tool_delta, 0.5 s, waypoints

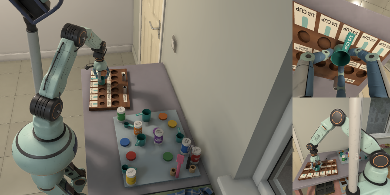R -252 1265 1565, 0 100 0, 5 0 100, 42, tips 0 -30 146, 25 14 146, -25 14 146. Base. Camera 1344, 3 67 74, 100 -4 0

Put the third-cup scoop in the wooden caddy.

R498507523500500502485t500507498i492494497m508495497 B500500500
